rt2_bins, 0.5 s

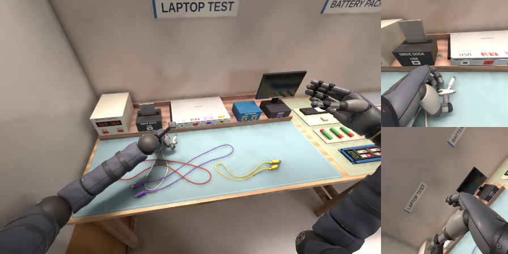R 498 -318 1187, 44 89 6, 90 -44 -2, 96, tips 15 -12 123, 21 106 124, 4 106 125, -13 107 122, -28 104 102. L 616 110 839, 27 -45 -85, -86 -51 0, 16, tips 17 -25 106, 17 -69 108, 6 -44 74, -10 -41 65, -21 -39 60. Base. Camera 132 0 1403, 72 3 -69, 3 -100 0

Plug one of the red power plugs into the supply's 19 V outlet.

0 128 128 128 128 128 128 0 128 128 128 128 128 128 128 128 128 128 128 128 128 128 128 109 124 173 108 107 168 212 128 128 128 128 128 128 128 128 128 128 129 128 128 128 128 128 128 128
